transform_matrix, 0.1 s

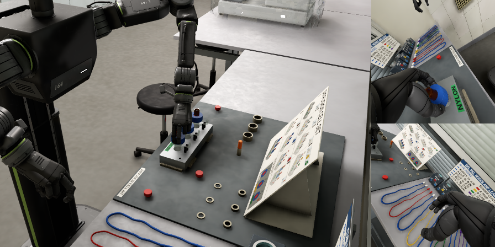R 362 -371 1026, 0 0 -100, 97 26 0, 42, tips 13 12 105, 20 66 105, 5 67 105, -8 33 55, -18 33 50. L 430 123 896, 0 2 -100, -33 94 2, 40, tips 13 -13 105, 20 -64 105, 5 -65 105, -8 -35 47, -18 -35 43. Base. Camera 858 -802 1602, -33 77 -54, 91 41 3
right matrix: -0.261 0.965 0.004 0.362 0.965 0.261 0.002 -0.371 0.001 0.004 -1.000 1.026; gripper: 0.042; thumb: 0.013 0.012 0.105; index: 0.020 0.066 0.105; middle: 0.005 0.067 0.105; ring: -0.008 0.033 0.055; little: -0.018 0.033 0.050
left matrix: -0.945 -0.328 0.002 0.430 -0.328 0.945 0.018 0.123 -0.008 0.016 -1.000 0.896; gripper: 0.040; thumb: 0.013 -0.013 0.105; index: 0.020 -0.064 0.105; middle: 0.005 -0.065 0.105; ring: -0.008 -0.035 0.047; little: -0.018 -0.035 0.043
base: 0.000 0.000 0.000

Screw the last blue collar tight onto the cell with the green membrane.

right matrix: -0.261 0.965 0.004 0.362 0.965 0.261 0.001 -0.371 0.000 0.004 -1.000 1.026; thumb: 0.013 0.013 0.105; middle: 0.005 0.068 0.105; ring: -0.008 0.033 0.054; little: -0.017 0.033 0.050
left matrix: -0.999 -0.055 -0.001 0.430 -0.055 0.998 0.012 0.123 0.000 0.012 -1.000 0.896; gripper: 0.025; thumb: 0.014 -0.036 0.099; index: 0.019 -0.053 0.103; middle: 0.005 -0.054 0.102; ring: -0.009 -0.035 0.047; little: -0.018 -0.036 0.043
